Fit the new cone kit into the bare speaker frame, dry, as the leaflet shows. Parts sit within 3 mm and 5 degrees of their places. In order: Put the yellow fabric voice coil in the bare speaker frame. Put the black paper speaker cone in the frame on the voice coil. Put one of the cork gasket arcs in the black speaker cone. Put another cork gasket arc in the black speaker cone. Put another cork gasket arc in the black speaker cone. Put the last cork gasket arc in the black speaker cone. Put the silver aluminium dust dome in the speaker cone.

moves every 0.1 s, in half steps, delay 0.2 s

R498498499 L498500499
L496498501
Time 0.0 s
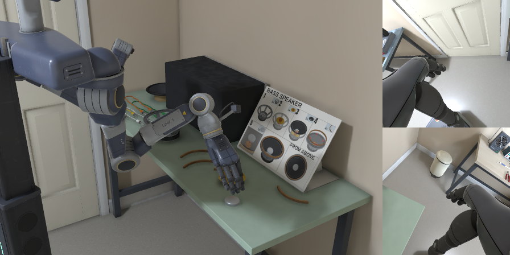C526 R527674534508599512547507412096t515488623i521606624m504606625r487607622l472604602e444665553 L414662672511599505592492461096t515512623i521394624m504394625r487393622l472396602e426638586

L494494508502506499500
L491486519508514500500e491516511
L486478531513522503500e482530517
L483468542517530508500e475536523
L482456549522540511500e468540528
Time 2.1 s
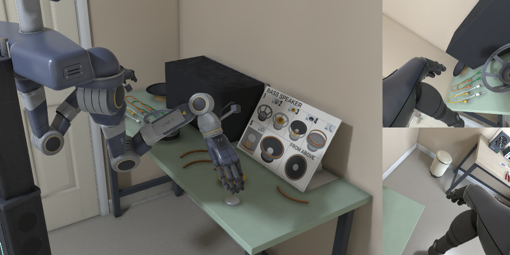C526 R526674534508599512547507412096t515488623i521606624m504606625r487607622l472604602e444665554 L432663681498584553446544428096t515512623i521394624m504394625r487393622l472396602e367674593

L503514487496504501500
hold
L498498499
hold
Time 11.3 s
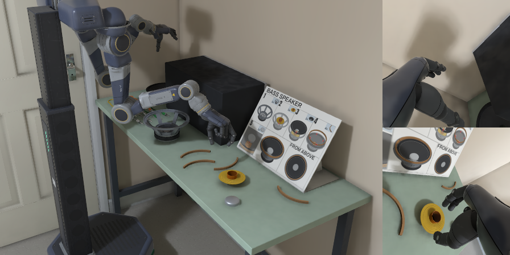C526 R527694626505598481597491480053t515513624i524580625m506580625r490540566l479539560e431674662 L467644807515587548423540450096t515512623i521394624m504394625r487393622l472396602e394670755

R509520481488464501500
R509520481488464503500
R510520483488464503500
R510520483488464503500
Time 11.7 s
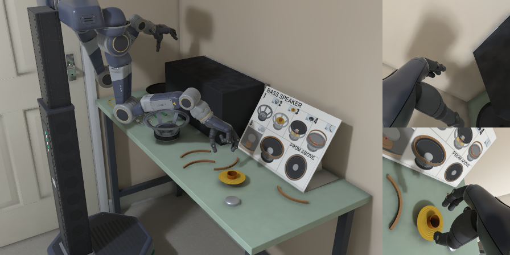C526 R530699621509596475599492508053t515513624i524580625m506580625r490540566l479539560e434674663 L467644807515587548423540450096t515512623i521394624m504394625r487393622l472396602e394670755

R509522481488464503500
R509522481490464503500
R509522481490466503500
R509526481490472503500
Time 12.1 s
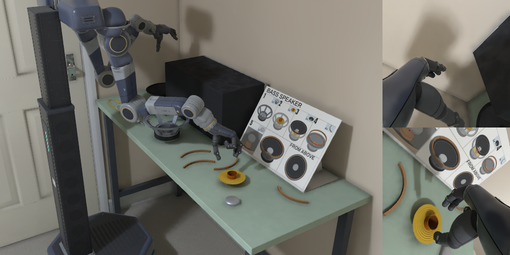C526 R533705617515594470592497538053t515513624i524580625m506580625r490540566l479539560e441672663 L467644807515587548423540450096t515512623i521394624m504394625r487393622l472396602e394670755

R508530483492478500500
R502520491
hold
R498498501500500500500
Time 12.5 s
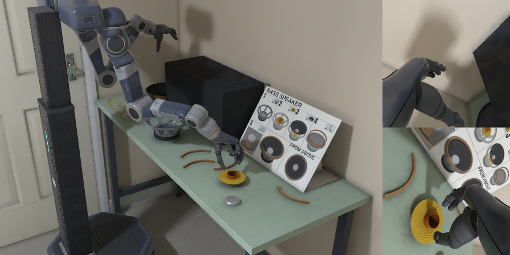C526 R535710614519593468587500550053t515513624i524580625m506580625r490540566l479539560e446671662 L467644807515587548423540450096t515512623i521394624m504394625r487393622l472396602e394670755

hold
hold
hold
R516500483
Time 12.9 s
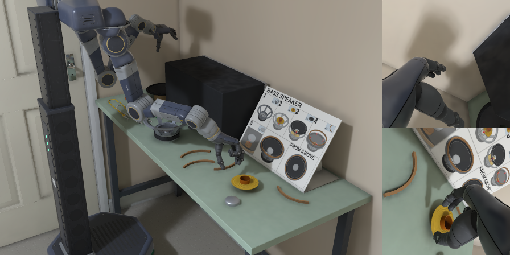C526 R535710614518593468587500550053t515513624i524580625m506580625r490540566l479539560e446671662 L467644807515587548423540450096t515512623i521394624m504394625r487393622l472396602e394670755

R536500467e568476498
R545498460
R544498463500498500500
R533498470
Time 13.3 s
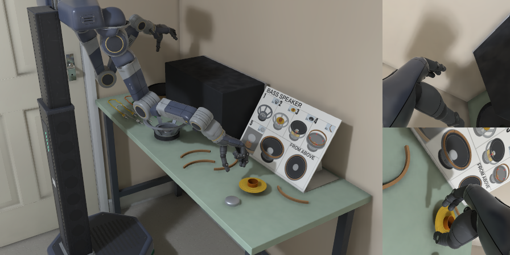C526 R542710608518593469587500550053t515513624i524580625m506580625r490540566l479539560e457667661 L467644807515587548423540450096t515512623i521394624m504394625r487393622l472396602e394670755

R523496479500500500500
R509496489
hold
hold
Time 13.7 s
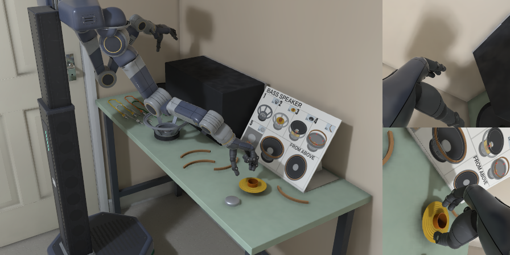C526 R548710603518593469586500551053t515513624i524580625m506580625r490540566l479539560e465664657 L467644807515587548423540450096t515512623i521394624m504394625r487393622l472396602e394670755

hold
R498498501
hold
R496496501
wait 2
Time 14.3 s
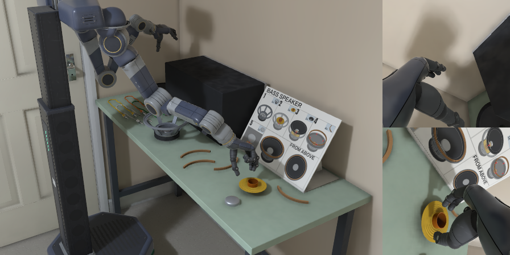C526 R548710603518593469586500551053t515513624i524580625m506580625r490540566l479539560e465664657 L467644807514587548423540450096t515512623i521394624m504394625r487393622l472396602e394670755

hold
R515496487
R533496476
R531496477
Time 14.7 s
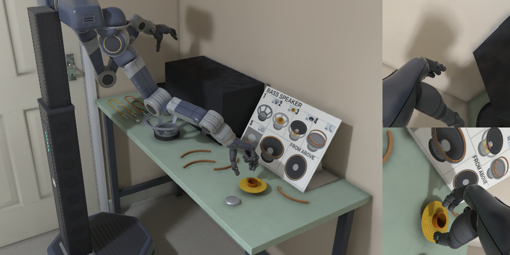C526 R549710602518593469586500551053t515513624i524580625m506580625r490540566l479539560e467663657 L467644807515587548423540450096t515512623i521394624m504394625r487393622l472396602e394670755

R522496481498502499500
R509496489
R501496498
hold
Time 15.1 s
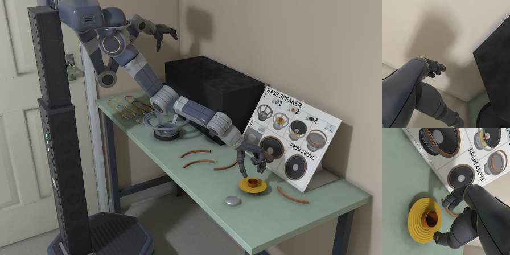C526 R555709598518593468587500550053t515513624i524580625m506580625r490540566l479539560e472659653 L467644807514587548423540450096t515512623i521394624m504394625r487393622l472396602e394670755

hold
R496516501
R496532501502498499500
R496532501
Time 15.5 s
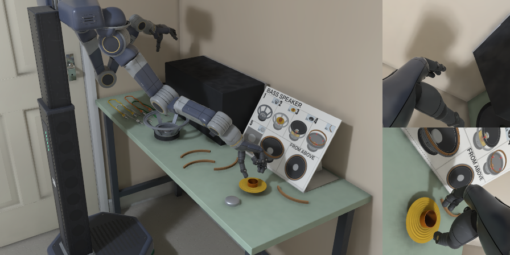C526 R555711598518593468587500550053t515513624i524580625m506580625r490540566l479539560e471660653 L467644807515587548423540450096t515512623i521394624m504394625r487393622l472396602e394670755

R498524501
R499522502
R498518501
R496510501
